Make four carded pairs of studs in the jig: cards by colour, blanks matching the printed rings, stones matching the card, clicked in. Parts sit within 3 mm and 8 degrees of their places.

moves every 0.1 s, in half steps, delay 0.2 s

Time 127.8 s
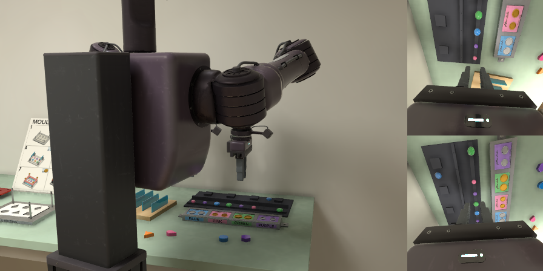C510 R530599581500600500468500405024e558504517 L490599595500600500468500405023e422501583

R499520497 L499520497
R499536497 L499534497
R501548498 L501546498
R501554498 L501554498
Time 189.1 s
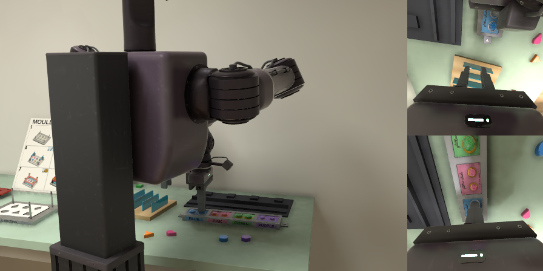C510 R497620565500600501472501404000e552515530 L468605583500600501473501404026e403504594

R502500496 L500496500
R502482496 L501488498
R500462496500500500540 L500480496500500500540
R500436496500500500540 L500468496500500500540
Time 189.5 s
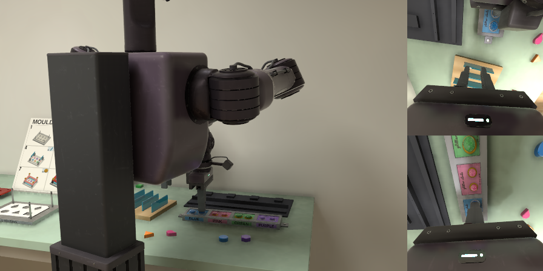C510 R497619565500600500472500404000e552515530 L468605583500600500473500404026e403504594

R500418496500500500540e508450486 L501458494500500500540
R502410490500500500540e503434482 L501456487500500500540
R504414480500500500540e504426476 L502458479500500500540
R507432468500500500540 L506466466502500501540
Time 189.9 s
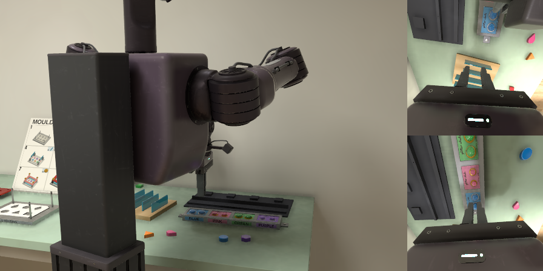C510 R497604564500600500472500404015e554508528 L468597583500600500473500404028e401501593

R511454459500500500540 L508478456502500501530
R511476465500500500529 L509488463
R508494477 L507496475
R502500490 L501502487
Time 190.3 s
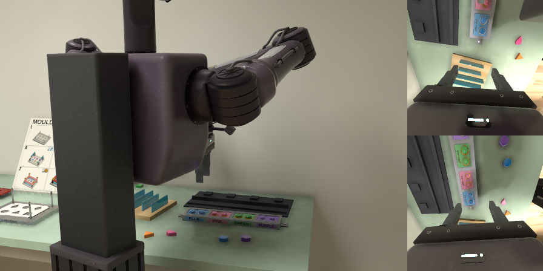C510 R499591557500600500472500404079e558496521 L470591575500600501473501404080e403497592

L500502496498500499500
L499500497
L499498497
hold
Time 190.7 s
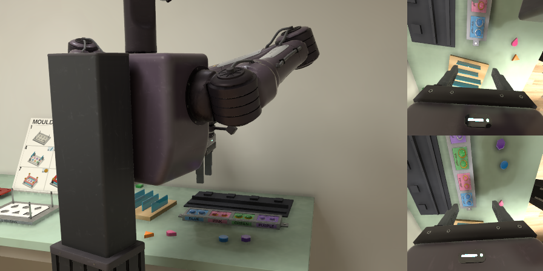C510 R499591556500600500472500404080e559496520 L470591573500600500472500404080e403498592

hold
hold
hold
hold
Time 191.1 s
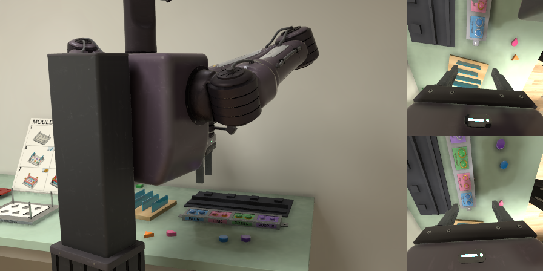C510 R499591556500600500472500404080e559496520 L470591573500600500472500404080e403498592

hold
hold
hold
hold
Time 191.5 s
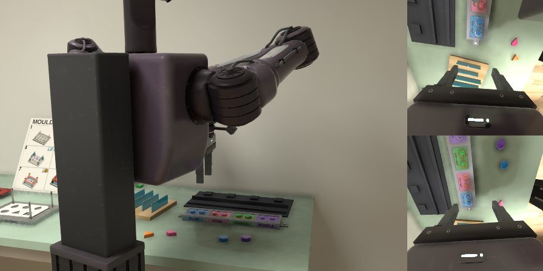C510 R499591556500600500472500404080e559496520 L470591573501600500472500404080e403498592

done
